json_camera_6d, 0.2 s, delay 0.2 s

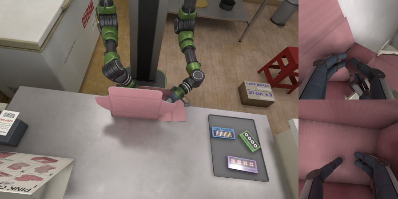R -114 13 944, -10 68 72, -98 6 -19, 29, tips 0 -23 145, 12 23 147, -12 22 147. L 66 44 920, -68 62 40, -38 18 -91, 9, tips 0 14 145, 12 -13 147, -12 -13 147. Base. Camera 1624, 8 -51 -85
{"right": {"position": [-0.114, 0.013, 0.944], "rotation": [0.177, 0.728, -0.663, -0.979, 0.063, -0.192], "gripper": 0.029, "thumb": [0.000, -0.023, 0.145], "index": [0.012, 0.023, 0.147], "middle": [-0.012, 0.022, 0.147]}, "left": {"position": [0.066, 0.044, 0.920], "rotation": [0.634, 0.764, -0.115, -0.377, 0.175, -0.910], "gripper": 0.009, "thumb": [0.000, 0.014, 0.145], "index": [0.012, -0.013, 0.147], "middle": [-0.012, -0.013, 0.147]}, "base": [0.000, 0.000, 0.000]}

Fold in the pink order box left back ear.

{"right": {"position": [-0.116, 0.018, 0.954], "rotation": [0.174, 0.732, -0.659, -0.978, 0.051, -0.202], "gripper": 0.043, "thumb": [0.000, -0.036, 0.149], "index": [0.012, 0.023, 0.147], "middle": [-0.012, 0.024, 0.148]}, "left": {"position": [0.003, 0.053, 0.910], "rotation": [0.670, 0.718, -0.188, -0.380, 0.114, -0.918], "gripper": 0.010, "thumb": [0.000, 0.014, 0.145], "index": [0.012, -0.013, 0.147], "middle": [-0.012, -0.013, 0.147]}, "base": [0.000, 0.000, 0.000]}
